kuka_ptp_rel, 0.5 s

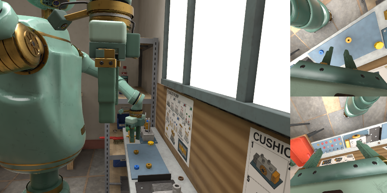R joints 17 137 -17 130 150 -76 40, 276 -401 414, 0 0 -100, 0 100 0, 110. L joints 62 53 -90 115 89 -91 51, 356 232 106, -1 0 -100, 67 74 0, 35. Torso joints 436. Base. Camera 299 -715 480, 11 98 -16, 99 -10 3

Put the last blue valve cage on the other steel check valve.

R: PTP_REL {A1 0.02, A2 0.04, A3 0.03, A4 0.06, A5 0.02, A6 0.01, A7 0.04}
L: PTP_REL {A1 -4.36, A2 -17.81, A3 -2.46, A4 -11.80, A5 -6.45, A6 0.51, A7 7.39}
